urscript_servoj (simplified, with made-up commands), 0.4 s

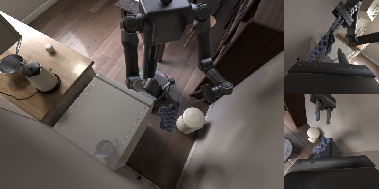R joints 47 13 102 53 -106 120, 606 -91 319, 34 63 -70, 90 1 44, 4. L joints 39 11 82 90 -87 135, 590 35 281, 0 -98 -17, -97 -4 26, 40. Torso joints 800. Camera 836 -354 1103, -38 11 -92, 25 97 1
right: servoj([0.8179, 0.2259, 1.7801, 0.9277, -1.8431, 2.0890])
right: rq_move(246)
left: servoj([0.6756, 0.1845, 1.4261, 1.5725, -1.5270, 2.3574])
left: rq_move(162)
set_torso([0.800])

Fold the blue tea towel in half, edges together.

right: servoj([0.8173, 0.2265, 1.7812, 0.9282, -1.8419, 2.0912])
right: rq_move(249)
